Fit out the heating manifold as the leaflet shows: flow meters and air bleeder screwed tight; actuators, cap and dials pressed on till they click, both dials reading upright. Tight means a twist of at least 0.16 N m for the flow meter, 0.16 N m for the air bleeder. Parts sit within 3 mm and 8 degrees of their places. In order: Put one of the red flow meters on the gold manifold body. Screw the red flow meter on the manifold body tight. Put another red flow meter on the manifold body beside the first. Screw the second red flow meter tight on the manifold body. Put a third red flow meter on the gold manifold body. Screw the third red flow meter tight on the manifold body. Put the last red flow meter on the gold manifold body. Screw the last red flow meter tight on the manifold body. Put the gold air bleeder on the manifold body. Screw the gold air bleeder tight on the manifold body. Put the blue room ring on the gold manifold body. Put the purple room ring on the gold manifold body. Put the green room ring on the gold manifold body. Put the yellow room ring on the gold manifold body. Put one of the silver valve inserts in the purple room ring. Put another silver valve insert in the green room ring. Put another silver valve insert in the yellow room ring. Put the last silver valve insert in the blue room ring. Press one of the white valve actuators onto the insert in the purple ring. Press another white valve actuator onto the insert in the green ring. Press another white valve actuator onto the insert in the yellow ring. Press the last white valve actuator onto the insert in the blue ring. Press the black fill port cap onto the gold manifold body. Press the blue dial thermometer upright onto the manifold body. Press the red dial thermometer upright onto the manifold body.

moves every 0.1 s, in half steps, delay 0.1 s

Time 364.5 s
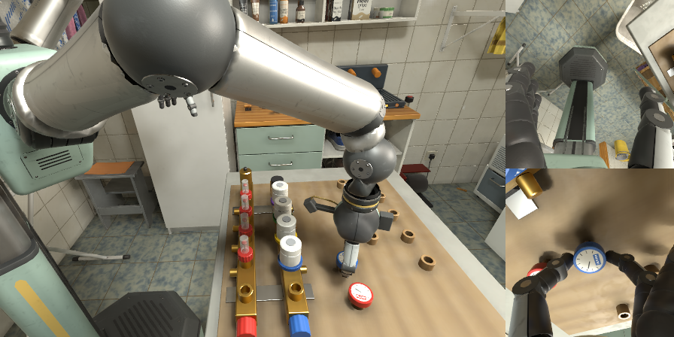C531 R542611337500600500535500594038t500471645i523601631m500527646r477601631e481504307 L439562446500600500571500430126t500576645i523426647m500426647r477426647e372472480

Rt500517495i500498501m500476492r500498502
Rt500526490i500495504m500463483r500494505
R497494499t500526490i500493505r500492506
R497488499t500525491i500495504r500493506
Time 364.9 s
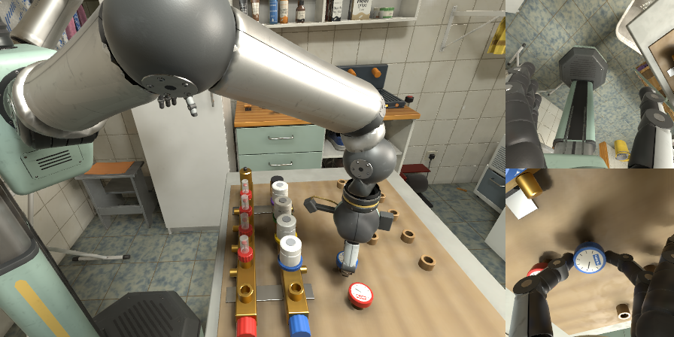C531 R542611337500600500535500594035t500473644i523595636m500525646r477598634e481504307 L439562446500600500571500430126t500576645i523426647m500426647r477426647e372472480

R496478500t500523492i500497502m500466485r500493505
R496470500m500467486r500493504
R486458493500518500500t500522492i500499500r500494504
R467450479500548500500t500522493i500497502m500468487r500494503e472480475
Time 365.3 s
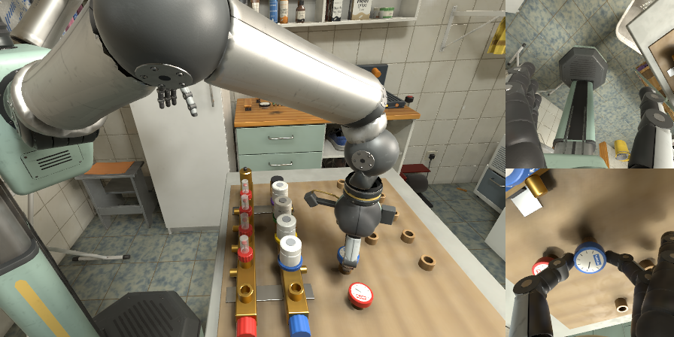C531 R542606337500600500536500593034t500473644i523590639m500525646r477588640e480502307 L439562446500600500571500430126t500576645i523426647m500426647r477426647e372472480

R451446467500572500500t500521493i500495503r500494503e456480458
R438450457500582500500e446482451
R429456452500586500500m500469487r500495502e438478451
R425462447501588502500i500498501r500495502
